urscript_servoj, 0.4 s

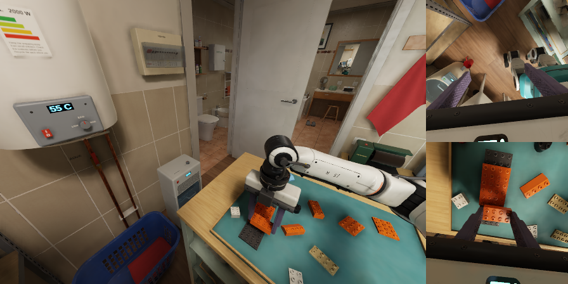R joints 58 61 -53 126 -98 106 116, 361 -267 69, -1 -1 -100, -84 -54 1, 62. L joints 12 121 34 125 -37 103 -132, 232 293 324, 0 0 -100, 0 -100 0, 128. Torso joints 365. Base. Head -20 29. Camera 156 -30 501, 83 -29 -48, -34 -94 0
servoj([1.0098, 1.0623, -0.9268, 2.1964, -1.7033, 1.8469, 2.0272]) # right
rq_move(131) # right
servoj([0.2072, 2.1168, 0.5904, 2.1863, -0.6398, 1.7988, -2.2954]) # left
rq_move(0) # left
set_torso([0.365])
set_base([0.000, 0.000, 0.0000])
set_head([-0.3423, 0.4989])

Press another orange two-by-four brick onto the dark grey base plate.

servoj([1.0803, 1.0122, -1.0150, 2.1690, -1.7075, 1.8206, 2.0842]) # right
rq_move(157) # right
servoj([0.2064, 2.1173, 0.5907, 2.1832, -0.6388, 1.8003, -2.2968]) # left
set_torso([0.364])
set_base([0.000, 0.000, 0.0001])
set_head([-0.3400, 0.4990])
